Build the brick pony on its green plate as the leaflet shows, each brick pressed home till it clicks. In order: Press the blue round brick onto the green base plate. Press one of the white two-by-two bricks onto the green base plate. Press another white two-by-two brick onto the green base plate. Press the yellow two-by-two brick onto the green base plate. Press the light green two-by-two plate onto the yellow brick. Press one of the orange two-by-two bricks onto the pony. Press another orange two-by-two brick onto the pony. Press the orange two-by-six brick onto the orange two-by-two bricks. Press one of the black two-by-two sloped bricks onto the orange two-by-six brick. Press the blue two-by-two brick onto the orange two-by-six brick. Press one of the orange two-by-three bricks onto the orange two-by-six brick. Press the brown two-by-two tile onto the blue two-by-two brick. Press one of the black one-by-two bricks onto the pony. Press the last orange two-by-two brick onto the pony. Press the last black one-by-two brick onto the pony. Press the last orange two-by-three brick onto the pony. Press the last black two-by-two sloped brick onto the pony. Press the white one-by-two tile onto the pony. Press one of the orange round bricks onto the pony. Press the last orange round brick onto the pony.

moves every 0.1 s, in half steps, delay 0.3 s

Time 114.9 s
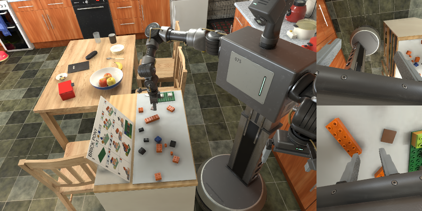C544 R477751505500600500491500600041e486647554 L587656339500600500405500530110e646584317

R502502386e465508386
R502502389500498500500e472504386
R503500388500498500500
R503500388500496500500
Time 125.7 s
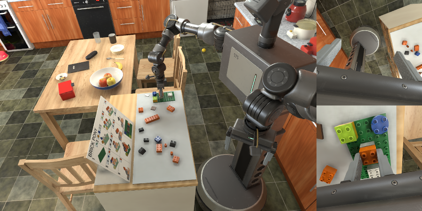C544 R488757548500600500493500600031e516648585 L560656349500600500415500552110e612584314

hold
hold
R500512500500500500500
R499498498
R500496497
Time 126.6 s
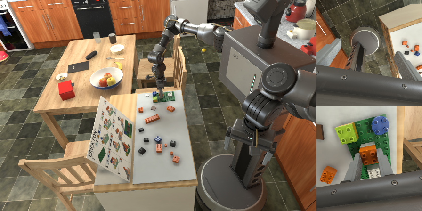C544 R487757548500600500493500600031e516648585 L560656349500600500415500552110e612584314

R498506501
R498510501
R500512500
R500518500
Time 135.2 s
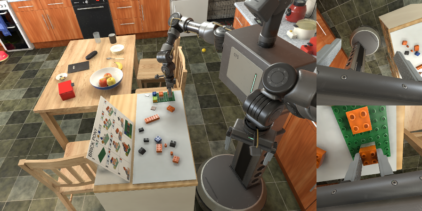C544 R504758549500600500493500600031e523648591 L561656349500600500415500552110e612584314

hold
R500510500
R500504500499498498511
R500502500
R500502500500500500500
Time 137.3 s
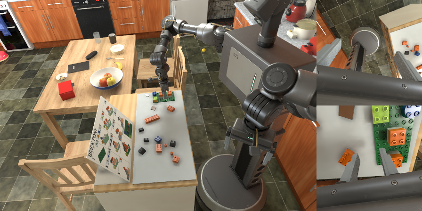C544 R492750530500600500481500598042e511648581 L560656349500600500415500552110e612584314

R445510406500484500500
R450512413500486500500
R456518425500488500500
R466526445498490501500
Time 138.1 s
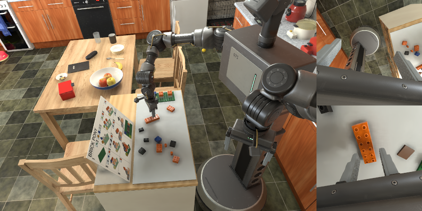C544 R473755496501600500463500593042e489653545 L560656349500600500415500552110e612584314

hold
R501500502500500500500
hold
hold
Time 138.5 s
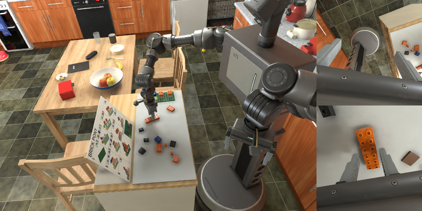C544 R471759494500600500460500592042e488655541 L560656349500600500415500552110e612584314

R498510501
R498520501
R500524500
R500522500
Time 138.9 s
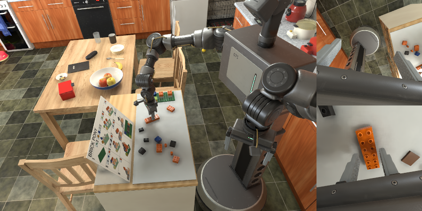C544 R471759494500600500460500592042e488655541 L560656349500600500415500552110e612584314

R500516500
R500510500
hold
hold
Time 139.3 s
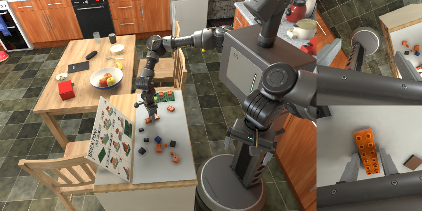C544 R471764494500600500460500592042e489658540 L560656349500600500415500552110e612584314

R500500500500502500460
hold
R500500500500500500500
hold
hold
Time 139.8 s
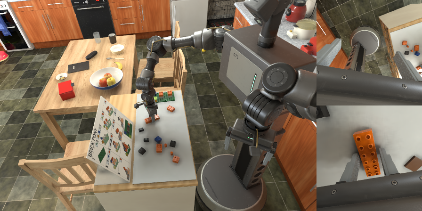C544 R471765494500600500461500592042e489659540 L560656349500600500415500552110e612584314

hold
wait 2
R502482503500502500500
R507464512500504500500
R516454535500508500500
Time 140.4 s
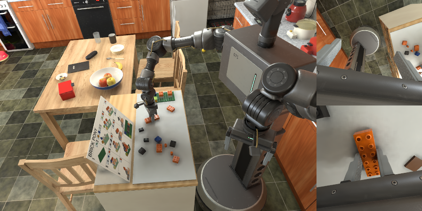C544 R471765494500600500461500592031e489659540 L560656349500600500415500552110e612584314

R527456560500512500500
R536460581500514500500e530468583
R540466590500516500500e540466593
R544472595499516498500
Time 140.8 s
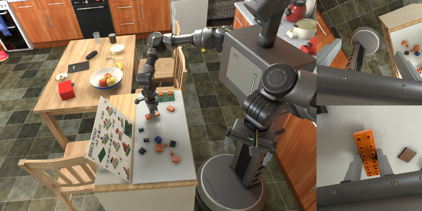C544 R473759497500600500464500593031e490655545 L560656349500600500415500552110e612584314

R544476595499516498500
R545476596502516499500
R544476595502514499500
R541478592500514500500
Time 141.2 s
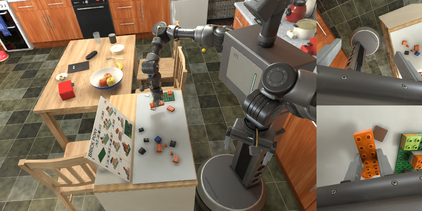C544 R482751517500600499475501597031e497649563 L560656349500600500415500552110e612584314

R540482587500514500500
R536492578500514500500
R528504561500510500500
R517520540502506499500
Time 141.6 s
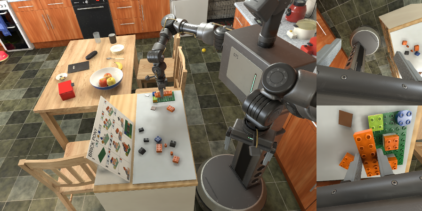C544 R489747534500600500484500599031e511646581 L560656349500600500415500552110e612584314

R508530521502504499500
R502526506
R500518500500502500500
R500508500
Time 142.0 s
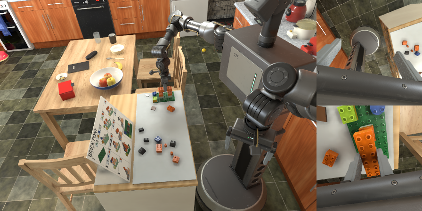C544 R496748548500600500492500600031e523645591 L561656349500600500415500552110e612584314

hold
hold
hold
hold
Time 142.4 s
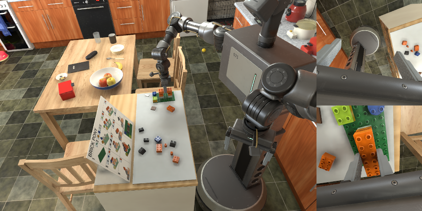C544 R495751548500600500493500600031e522647590 L560656349500600500415500552110e612584314

R499502498
R500504497
R502506499
R500508500
R500510500
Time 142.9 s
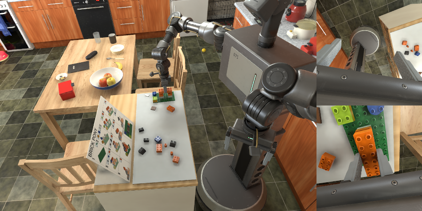C544 R495751548500600500493500600031e522647590 L560656349500600500415500552110e612584314

R500512500
R500520500
R500526500
R500524500
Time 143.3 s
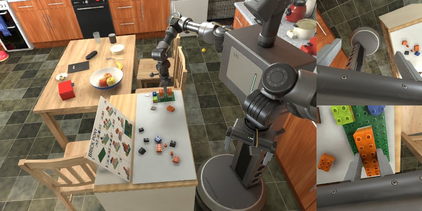C544 R496753548500600500493500600031e522647590 L560656349500600500415500552110e612584314

hold
hold
hold
R500510500
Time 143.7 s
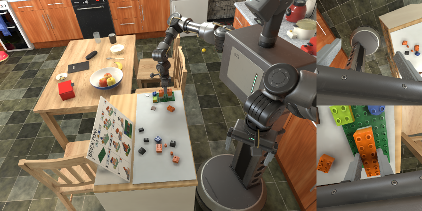C544 R496754548500600500493499600031e521648590 L561656349500600500415500552110e612584314

R500502500499500498510
R500500500
hold
hold
hold
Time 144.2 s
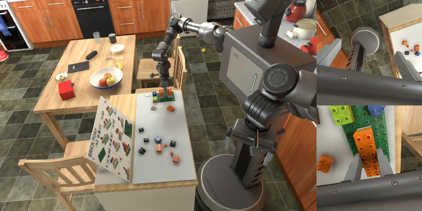C544 R496754548500600501493499600031e521648590 L561657349500600500415500552110e612584314

hold
hold
hold
R500480500
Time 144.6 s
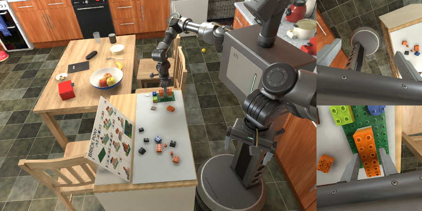C544 R496754548500600500493500600041e521648590 L560656349500600500415500552110e612584314

R500460497500498500500
R502454483500492500500
R505464464500486500500e483482490
R505478434500478500500
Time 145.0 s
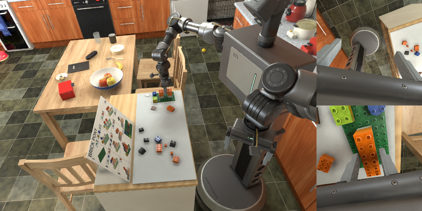C544 R496753548500600500493500600041e522647590 L560656349500600500415500552110e612584314

R504490409500472500500
R507502392500468500500
R507508390500468500500
R508510391500468500500
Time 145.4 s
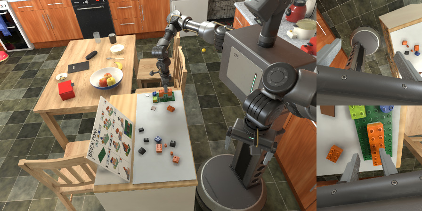C544 R496745543500600500487500599041e519644588 L561656349500600500415500552110e612584314

R510510390500468500500
R510510390500468500500e431512394
R508508391500468500500e439512388
R506508391500468500500e448512387
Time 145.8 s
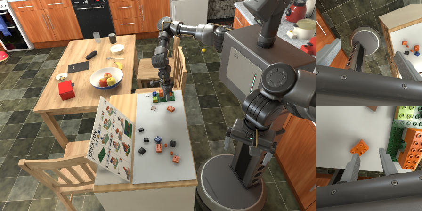C544 R497746522500600500465500594041e503647572 L560656349500600500415500552110e612584314

R508510391500466500500e458518387
R508510391500466500500e465514386
R511510392500468500500e473512383
R508508391500468500500
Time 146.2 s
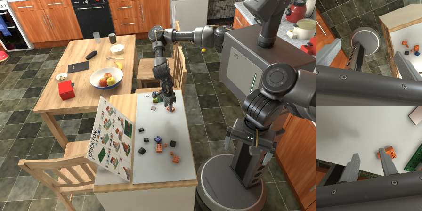C544 R500748497500600500442500582041e490650549 L560656349500600500415500552110e612584314

R508510391498468501500
R508510391497468500500
R508512394499468498500
R508514404500472500500
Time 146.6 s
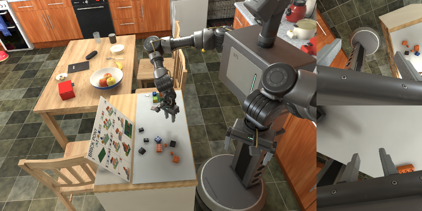C544 R501750477500600501427499568041e484653525 L560656349500600500415500552110e612584314

R507520420500476500500
R506526441498480501500
R501528462498484501500
R500524483
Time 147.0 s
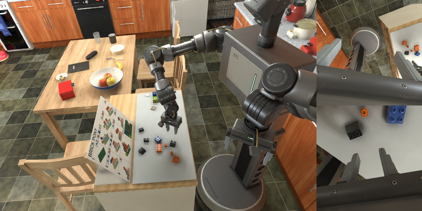C544 R503752453500600500412500548041e485656503 L560656349500600500415500552110e612584314

R499516496500496500500
R500508500
hold
hold
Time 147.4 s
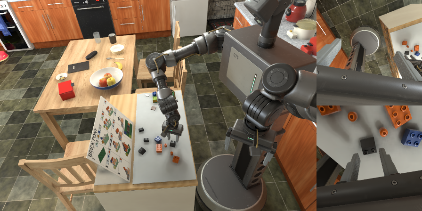C544 R504758443500600500407500537041e487660494 L560656349500600500415500552110e612584314

R500510500
R498520501
R500526503
R500522503
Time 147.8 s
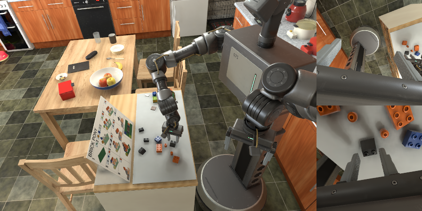C544 R504759443500600500407500537041e487660494 L560656349500600500415500552110e612584314

R500516500
R499510498
hold
hold
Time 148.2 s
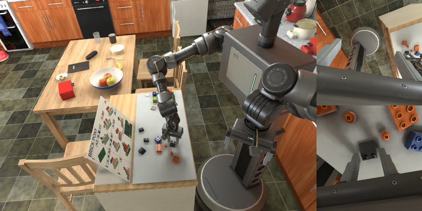C544 R504763443500600500407500537041e488664494 L560656349500600500415500552110e612584314

R501500502498500501460
hold
R501500502500500500500
hold
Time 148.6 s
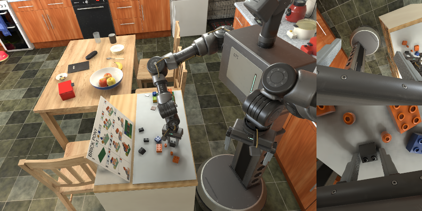C544 R504765443500600500407500537041e489664493 L560656349500600500415500552110e612584314

hold
hold
hold
hold
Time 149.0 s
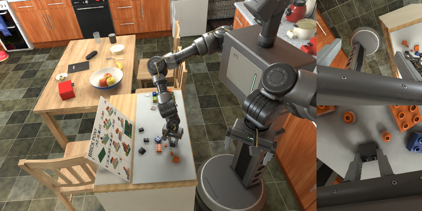C544 R504765443500600500407500537031e489665494 L560656349500600500415500552110e612584314

R499480506500504500500e494480505
R498460517500510500500
R492452546500518500500
R488458577500526500500
R483468600500530500500
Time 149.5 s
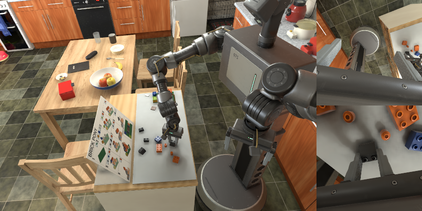C544 R503762444499600500408500538031e488663494 L560656349500600500415500552110e612584314

R479474613499532498500
R481478614500534497500
R482478616502534499500e507476620
R482480613502534499500e516476618
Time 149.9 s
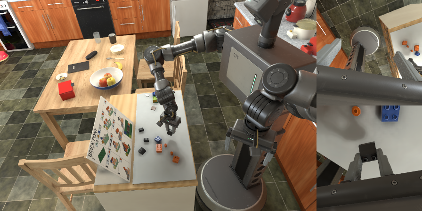C544 R501754460499600500416500555031e485657509 L560656349500600500415500552110e612584314

R481480614500534500500e524472619
R481480614500534500500
R481480614500534500500
R479478616500534500500
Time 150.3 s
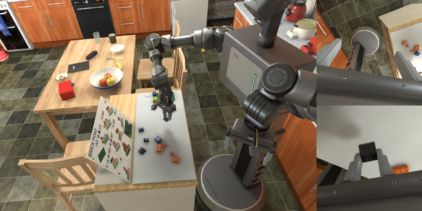C544 R497750481500600500430500571031e486653534 L560656349500600500415500552110e612584314

R479478616502534499500
R481478614502534499500
R481480614501534502500
R481482614501534502500
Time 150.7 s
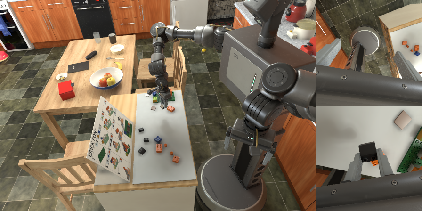C544 R492745508500600499452501588031e495648559 L560656349500600500415500552110e612584314

R481484612500534500500e568480574
R484490599500530500500
R485502584500526500500
R490518557502518499500
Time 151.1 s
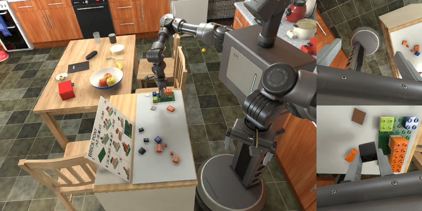C544 R488741531500600500475500597031e509644579 L560656349500600500415500552110e612584314

R494530532502512499500
R497530512
R498522504501502502500
hold
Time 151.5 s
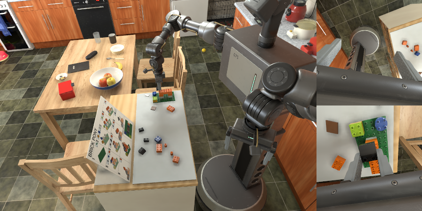C544 R486743547500600499491501600031e518643588 L560656349500600500415500552110e612584314

R502502499
hold
hold
hold
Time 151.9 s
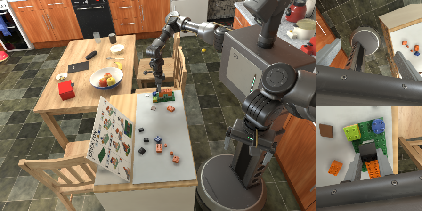C544 R486747548500600500493500600031e518645587 L560656349500600500415500552110e612584314

R499502498
R500504500
R500506500
R500506500
R500510500
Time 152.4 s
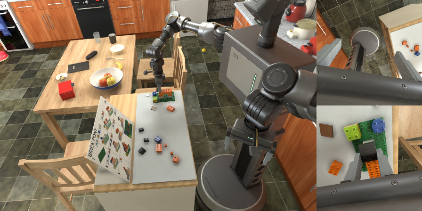C544 R486747547500600500493500600031e518645587 L560656349500600500415500552110e612584314

R500512500
R500512500
R500512500
hold
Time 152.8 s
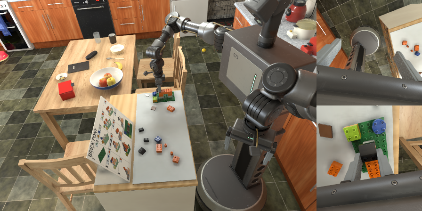C544 R486748547500600500493500600031e518645587 L560656349500600500415500552110e612584314

hold
hold
R500506500
R500502500500502500511
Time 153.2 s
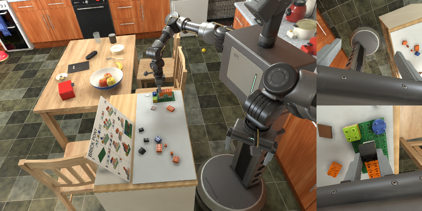C544 R486749547499600500493500600031e517645587 L561656349500600500415500552110e612584314

hold
R500500500
hold
hold
hold
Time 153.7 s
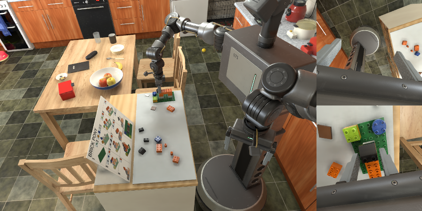C544 R485749547499600500494500600042e517646587 L560656349500600500415500552110e612584314

hold
hold
R500480500
R500460497499498498500
R500456480499494498500
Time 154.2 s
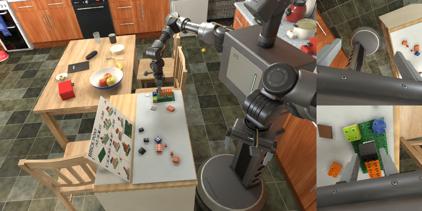C544 R486749547499600500494500600042e517645587 L560656349500600500415500552110e612584314

R500466460500488500500
R497482430500484500500
R494498405500480500500e437494442
R494510392500478500500e428500427
